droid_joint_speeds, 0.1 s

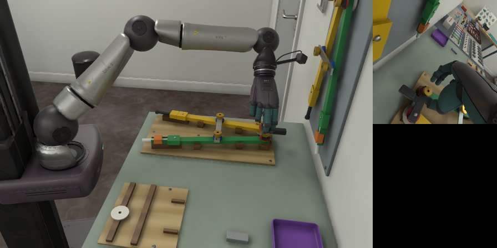R joints -27 53 -48 52 0 89 94, 651 -39 86, 0 0 -100, -20 -98 0, 36, tips 15 21 124, 24 72 125, 7 73 125, -10 40 66, -21 39 60. Torso joints 491. Base. Camera 334 -785 593, 9 83 -54, 99 -12 -1

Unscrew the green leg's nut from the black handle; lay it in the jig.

[0.00, 0.00, 0.00, 0.00, 0.00, 0.00, 0.00, 0.62, 0.000, 0.000, 0.000, 0.000, 0.000, 0.000, 0.000, 0.000, 0.000, 0.000, 0.000, 0.000, 0.000, 0.000, 0.000, 0.000, 0.000, 0.000, 0.00]
